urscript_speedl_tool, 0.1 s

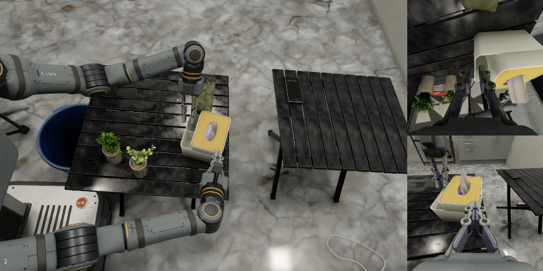R 118 852 402, 16 32 93, 99 0 -17, 0. L 20 877 562, -3 84 -54, 97 -11 -22, 16. Camera 1470, 7 87 49, 100 -8 0

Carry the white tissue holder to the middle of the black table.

speedl(in_tool([-0.008, 0.002, 0.004, 0.00, 0.00, 0.00]), a=5) # right
rq_move(255) # right
speedl(in_tool([0.004, -0.004, 0.007, 0.00, 0.00, 0.00]), a=5) # left
rq_move(217) # left
